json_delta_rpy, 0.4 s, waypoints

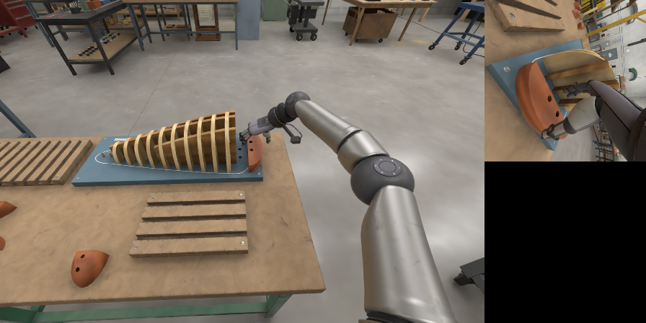R 661 -68 90, 33 5 -94, -4 100 4, 76, tips 13 -5 105, 20 83 105, 5 83 105, -8 34 55. Base. Camera 132 -4 541, 69 -2 -72, -3 -100 0

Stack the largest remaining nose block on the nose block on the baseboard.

{"arm": {"position": {"x": -45.8, "y": 0.2, "z": 3.7}, "rotation": {"roll": -6.8, "pitch": 4.6, "yaw": 17.2}, "thumb": {"thumb_x": 0.1, "thumb_y": 0.0, "thumb_z": 0.0}, "index": {"index_x": -0.1, "index_y": 0.0, "index_z": 0.0}, "middle": {"middle_x": 0.0, "middle_y": 0.3, "middle_z": 0.0}, "ring": {"ring_x": 0.0, "ring_y": 0.0, "ring_z": 0.1}}}
